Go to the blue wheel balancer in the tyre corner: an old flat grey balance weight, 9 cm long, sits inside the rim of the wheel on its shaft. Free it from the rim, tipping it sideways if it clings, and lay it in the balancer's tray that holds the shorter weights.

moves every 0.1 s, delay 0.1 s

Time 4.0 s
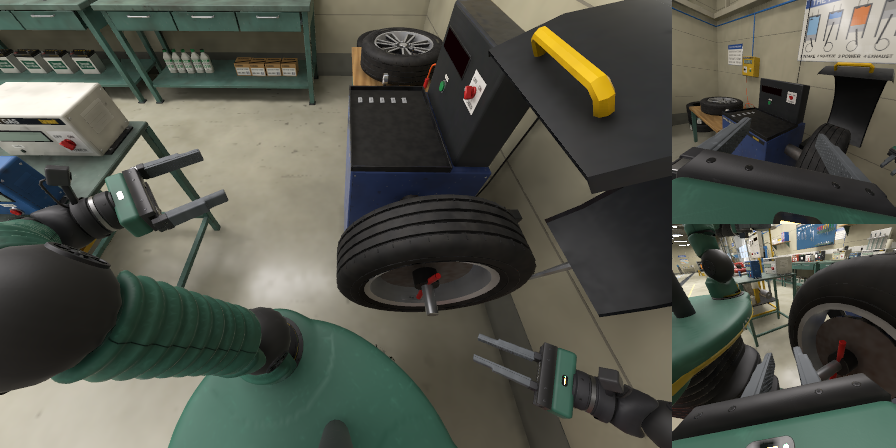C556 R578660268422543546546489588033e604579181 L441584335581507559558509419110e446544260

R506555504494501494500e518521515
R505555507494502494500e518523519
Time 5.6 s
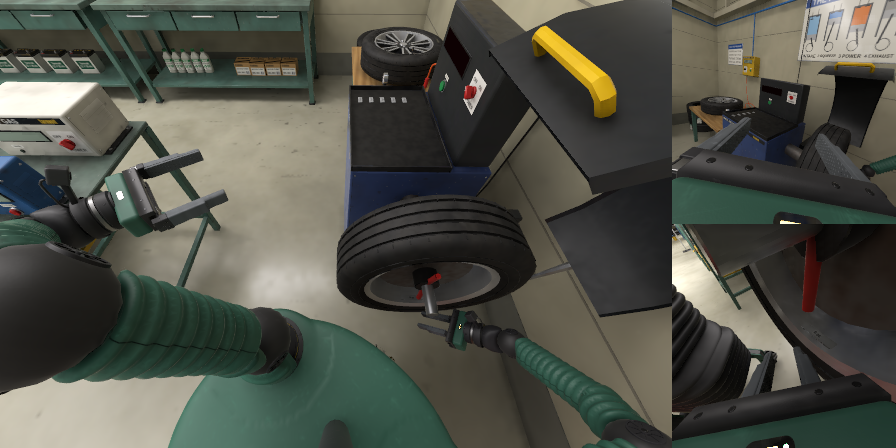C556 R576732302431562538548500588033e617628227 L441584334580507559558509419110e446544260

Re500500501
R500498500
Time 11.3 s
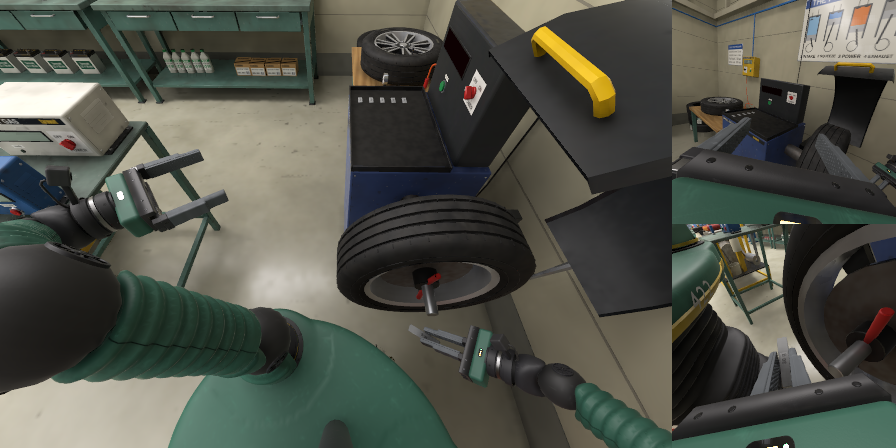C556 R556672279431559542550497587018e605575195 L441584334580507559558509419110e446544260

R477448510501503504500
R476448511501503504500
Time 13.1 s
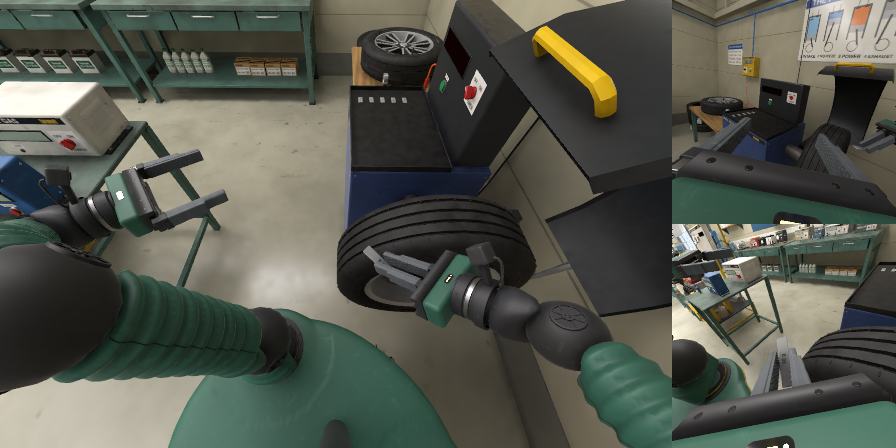C556 R522612301438553558568500573018e572550188 L441584334581507559558509419110e447544260

hold
R501499500
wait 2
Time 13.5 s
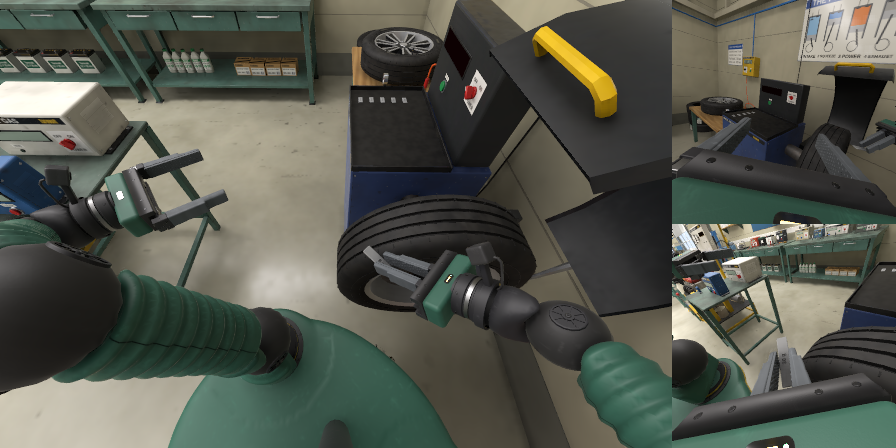C556 R522612301438553558568500573018e572550188 L441584334581507559558509419110e447544260

hold
B500503501
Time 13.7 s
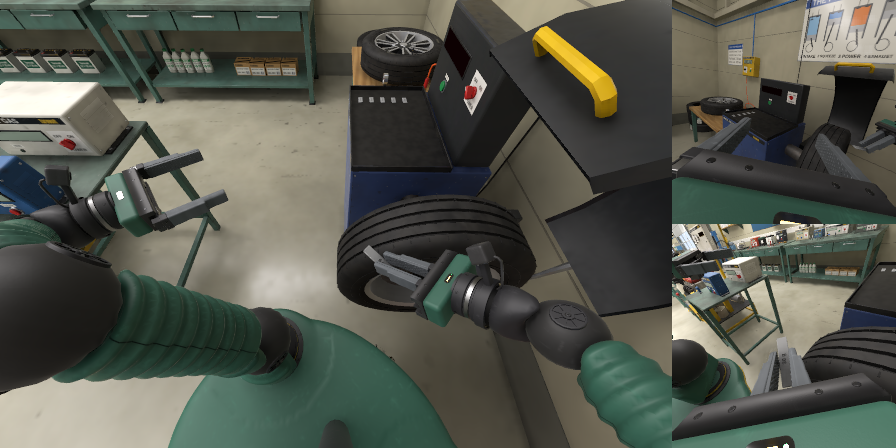C556 R522612301438553558568500573018e572550188 L441584335581507559558509419110e447544260

B501513504
B502526508
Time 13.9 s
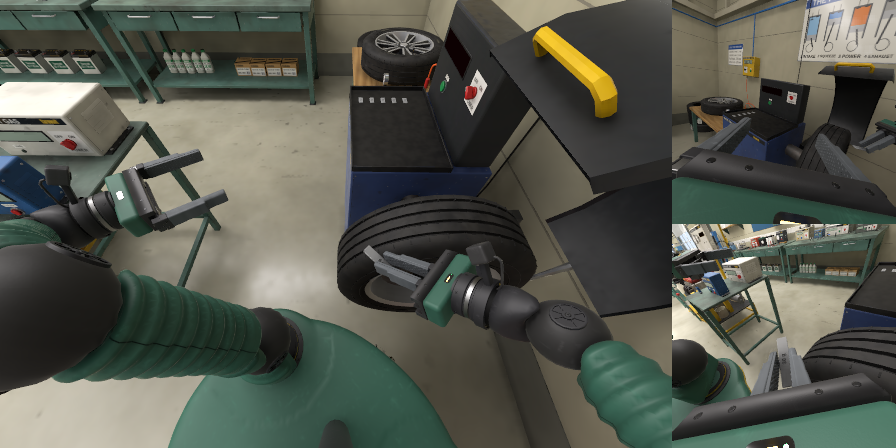C556 R521612302438552558568500573018e571550189 L440583335580507559558510419110e446544261

B502539511
B502549514
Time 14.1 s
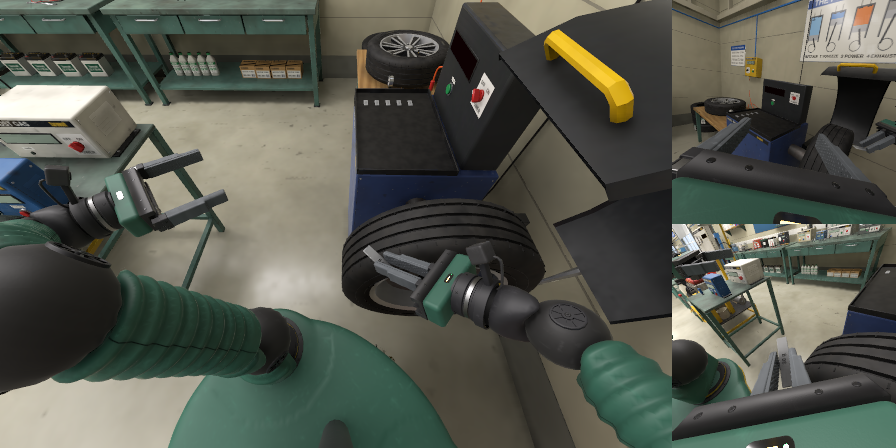C556 R521612302438552558568500573018e569550191 L440583335580507559558509419110e443545262

B502556516
B503559517
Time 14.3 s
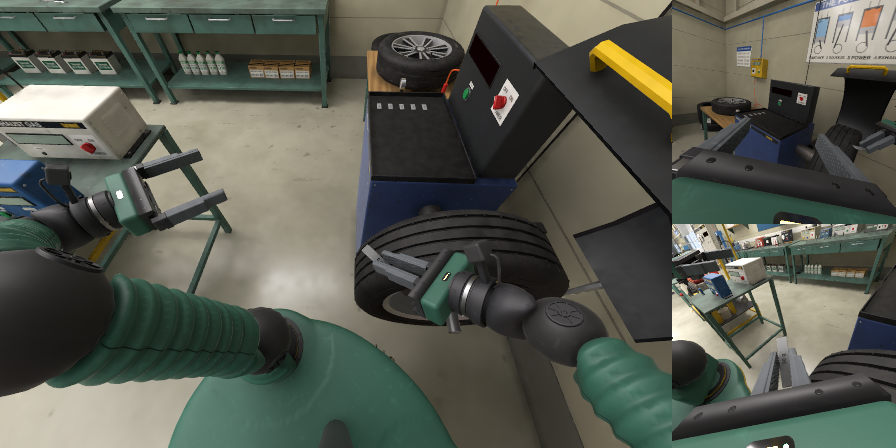C556 R521612302438553558568500573018e570549190 L440584335580507559558509419110e444545260

B503559517
B502556517
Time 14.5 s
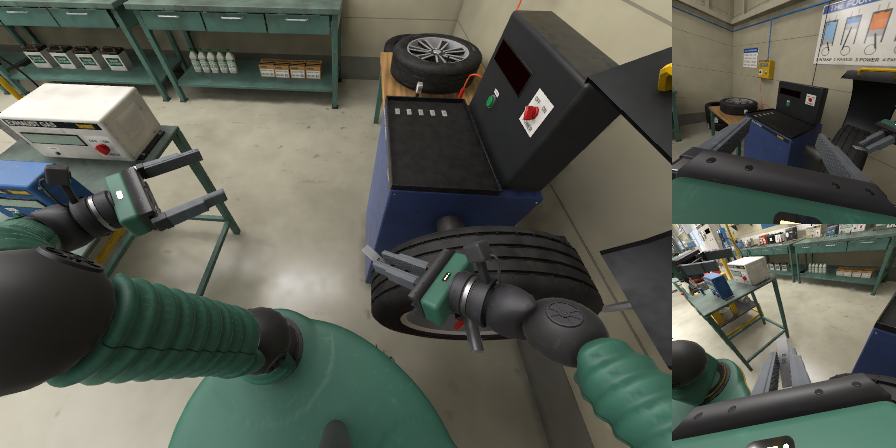C556 R522612301438553558568500573018e572550188 L441584335581507559558508419110e446545259

B502551516
B502542513
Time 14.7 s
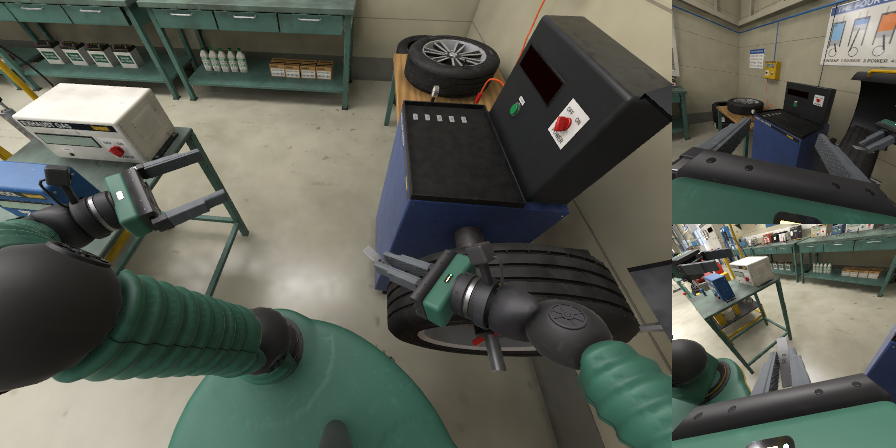C556 R522612301438553558568500573018e573550187 L441584334580507559558508419110e448544259

B502531509
B501519505
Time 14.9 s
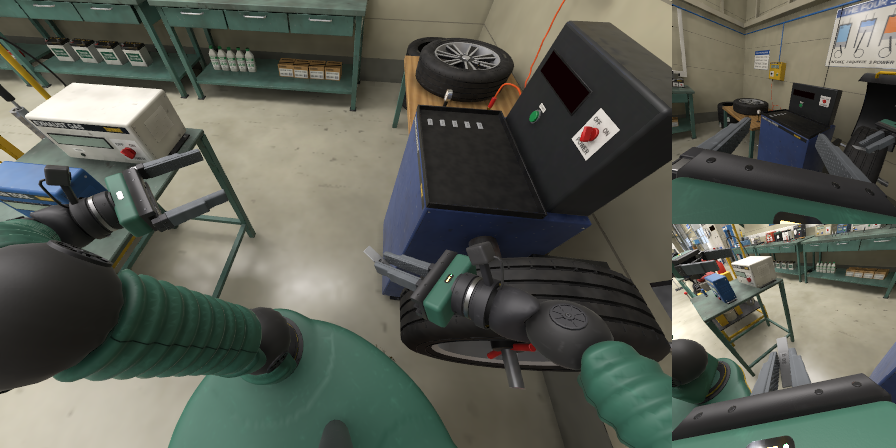C557 R523612300439554558568500573018e574550186 L442585334581507559558508419110e450544259

hold
hold
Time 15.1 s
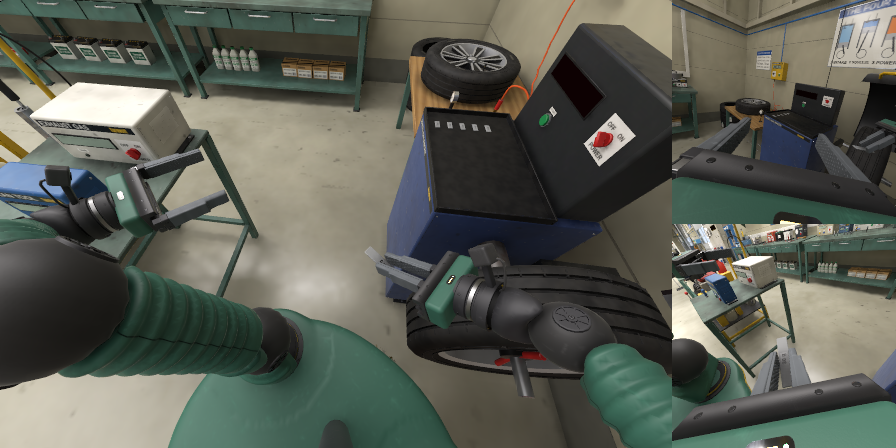C557 R524612300438554558568500573018e575550185 L442585333581507559558508419110e451544259

hold
hold
